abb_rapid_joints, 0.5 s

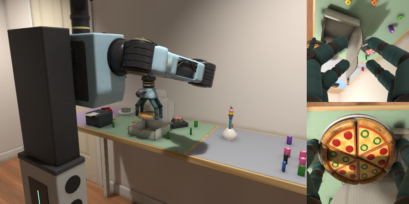R joints 74 28 -85 110 76 -92 -9, 392 -41 932, -1 0 -100, 0 100 0, 99, tips 19 -58 132, 19 58 132, -19 58 132, -19 -58 132. L joints 86 65 -71 110 -78 84 68, 473 208 1092, 14 -35 -93, 93 37 0, 24, tips 19 20 131, 19 -20 131, -19 -20 131, -19 20 131. Torso joints 731. Base. Camera -497 -673 1245, 81 55 -22, 56 -83 -1
T_ROB_R: MoveAbsJ [73.9,27.5,-85.4,109.6,75.8,-92.0,-8.9], vmax, fine, tool0;
T_ROB_R: g_MoveTo 99.2;
T_ROB_R: Set_thumb [18.6,-57.5,132.2];
T_ROB_R: Set_index [18.6,57.8,132.2];
T_ROB_R: Set_middle [-18.6,58.0,132.1];
T_ROB_R: Set_ring [-18.6,-57.9,132.4];
T_ROB_L: MoveAbsJ [86.0,64.9,-71.3,109.8,-78.1,84.1,67.7], vmax, fine, tool0;
T_ROB_L: g_MoveTo 24.4;
T_ROB_L: Set_thumb [18.6,20.3,130.8];
T_ROB_L: Set_index [18.6,-20.3,131.0];
T_ROB_L: Set_middle [-18.6,-19.9,130.8];
T_ROB_L: Set_ring [-18.6,20.4,131.0];
Set_torso [730.6];
Set_base [0.0,0.0,0.0];

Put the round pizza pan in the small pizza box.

T_ROB_R: MoveAbsJ [71.1,17.8,-88.0,96.3,71.5,-87.8,-11.6], vmax, fine, tool0;
T_ROB_R: g_MoveTo 84.4;
T_ROB_R: Set_thumb [17.9,-42.5,134.2];
T_ROB_R: Set_index [19.6,33.8,135.2];
T_ROB_R: Set_middle [-17.6,34.0,135.1];
T_ROB_R: Set_ring [-17.6,-33.8,134.5];
T_ROB_L: MoveAbsJ [86.0,64.9,-71.3,109.9,-78.1,84.1,67.7], vmax, fine, tool0;
T_ROB_L: g_MoveTo 24.8;
T_ROB_L: Set_thumb [18.6,20.5,130.8];
T_ROB_L: Set_index [18.6,-20.9,130.6];
T_ROB_L: Set_middle [-18.6,-20.3,130.9];
T_ROB_L: Set_ring [-18.6,20.9,130.5];
Set_base [-0.1,0.3,0.0];
